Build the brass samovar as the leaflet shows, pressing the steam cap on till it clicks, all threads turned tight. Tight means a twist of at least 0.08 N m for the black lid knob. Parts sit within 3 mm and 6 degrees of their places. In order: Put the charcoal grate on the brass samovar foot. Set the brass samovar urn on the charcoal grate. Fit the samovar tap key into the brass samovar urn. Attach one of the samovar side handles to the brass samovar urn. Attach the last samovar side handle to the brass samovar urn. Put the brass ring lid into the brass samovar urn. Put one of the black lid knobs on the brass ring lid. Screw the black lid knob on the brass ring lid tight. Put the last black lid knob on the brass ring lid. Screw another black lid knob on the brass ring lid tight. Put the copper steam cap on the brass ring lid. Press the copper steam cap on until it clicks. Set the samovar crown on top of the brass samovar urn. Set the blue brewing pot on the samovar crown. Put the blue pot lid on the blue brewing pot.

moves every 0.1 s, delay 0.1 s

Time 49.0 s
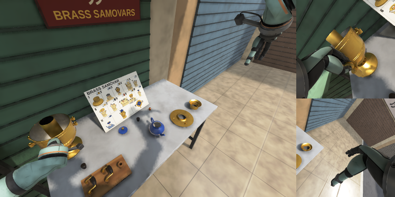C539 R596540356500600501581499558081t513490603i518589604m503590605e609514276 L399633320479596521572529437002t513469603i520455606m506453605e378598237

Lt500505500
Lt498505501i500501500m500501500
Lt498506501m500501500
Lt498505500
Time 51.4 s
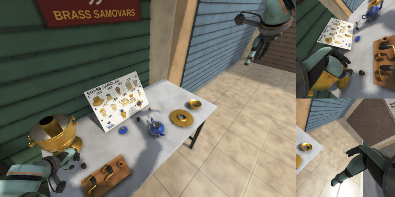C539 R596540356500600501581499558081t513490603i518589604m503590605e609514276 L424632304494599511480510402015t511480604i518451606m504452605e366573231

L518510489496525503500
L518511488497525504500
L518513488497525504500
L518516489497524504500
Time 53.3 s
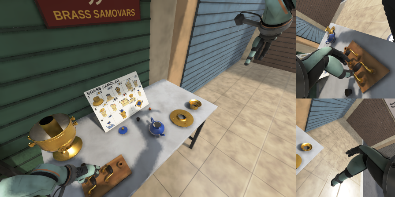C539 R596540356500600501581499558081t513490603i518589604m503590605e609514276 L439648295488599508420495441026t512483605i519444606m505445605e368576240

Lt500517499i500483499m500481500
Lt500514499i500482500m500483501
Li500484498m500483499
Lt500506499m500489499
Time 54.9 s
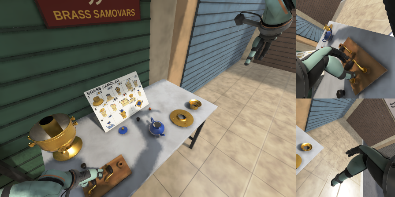C539 R596540356500600501581499558081t513490603i518589604m503590605e609514276 L438658295488599508420495440042t513488605i520434605m505433605e370583239

Lt500499500m500502500
Lt500498500i500502500m500501500
Lt500494499i500504499m500503499
Lt500495500i500505500m500505500
Lt500496500i500504500
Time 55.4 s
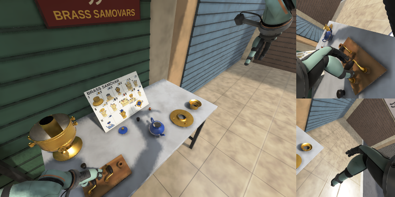C539 R596540356500600501581499558081t513490603i518589604m503590605e609514276 L438658295488599508420495440032t513483604i520439605m505438605e370583239

Lt500497500i500504500m500504500
Lt500496500i500505500m500504500
Lt500496500m500504500
Lt500496500i500504500m500504500
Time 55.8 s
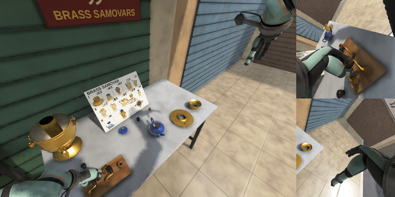C539 R596540356500600501581499558081t513490603i518589604m503590605e609514276 L438658295488599508420495440022t513479604i520444605m505443605e370583239

Lt500496500i500505500m500504500
Lt500496500m500504500
Lt500501500i500499500m500504500
Lt500496499i500502499m500501499
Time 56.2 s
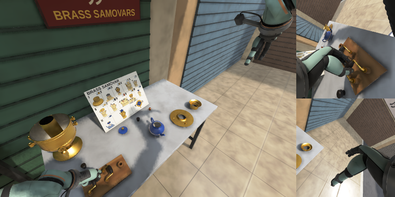C539 R596540356500600501581499558081t513490603i518589604m503590605e609514276 L438658295488599508420495440016t513476605i520447606m505447605e370583239

Lt501490497i499505498m500503498
Lt502483495i499508498m500505498
Li499508498m500506498
Lm500507497
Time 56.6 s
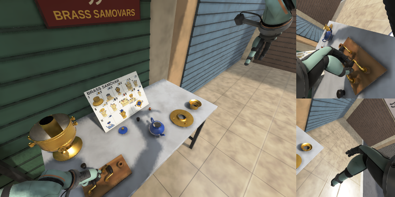C539 R596540356500600501581499558081t513490603i518589604m503590605e609514276 L438658295488599508420495440014t513474604i520448605m505447605e370583239

Lt501485495i499509497
Lm499507497
hold
L500492499
L500480499
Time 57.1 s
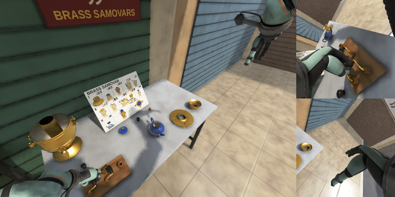C539 R596540356500600501581499558081t513490603i518589604m503590605e609514276 L438658295488599508420495440014t513474604i521448605m505448605e370583239

L500468501
L498458504
L495453509501499499500
L491453517
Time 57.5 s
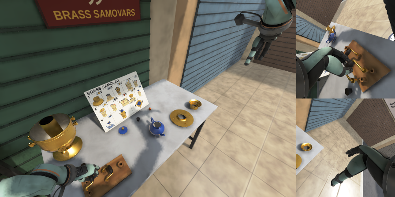C539 R596540356500600501581499558081t513490603i518589604m503590605e609514276 L438645296488599509420495440014t513474604i521448605m505448605e368574240

L487456524501499499500
L484460530501499498500
L482464534
L481468536501499499500
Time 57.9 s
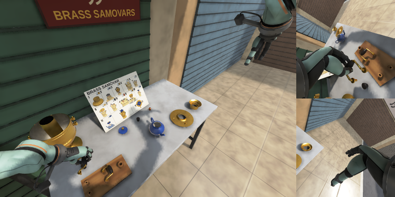C539 R596540356500600501581499558081t513490603i518589604m503590605e609514276 L433628305489599510421497438014t513474604i521448605m505448605e366559243

L481471537501499499500
L480472539502499498500
L479473539502499498500
L479474539501498499500
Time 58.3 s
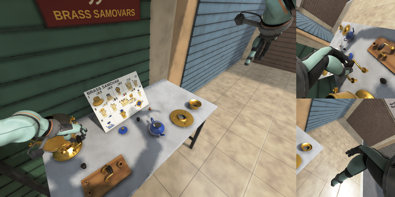C539 R596540356500600501581499558081t513490603i518589604m503590605e609514276 L424613324492599511422500437014t513474604i521448605m505448605e367554248

L480474539501498499500
L480474539502499499500
L479477540502499499500
L478482542502498499500
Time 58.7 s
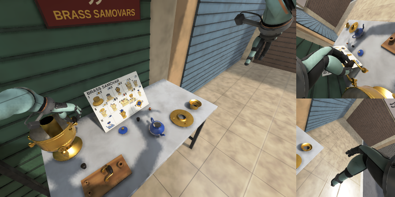C539 R596540356500600501581499558081t513490603i518589604m503590605e609514276 L415602342494599512423503436014t513474604i521448605m505448605e371554256

L479495540
L481513536501499500500
L486527526502499500500
L493533512
